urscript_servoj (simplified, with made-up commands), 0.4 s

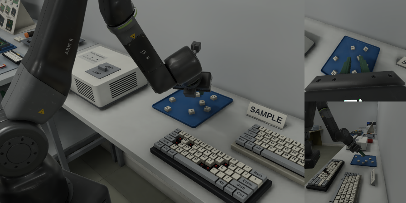R joints 28 43 111 -72 -29 -141, 576 -183 70, 67 16 -73, 21 -98 -2, 26. Torso joints 443. Camera -225 -534 573, 72 46 -52, 49 -87 -10
servoj([0.4905, 0.7529, 1.9355, -1.2621, -0.4979, -2.4556])
rq_move(196)
set_torso([0.443])

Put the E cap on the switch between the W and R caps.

servoj([0.4315, 0.8876, 1.7411, -1.4442, -0.5193, -2.3506])
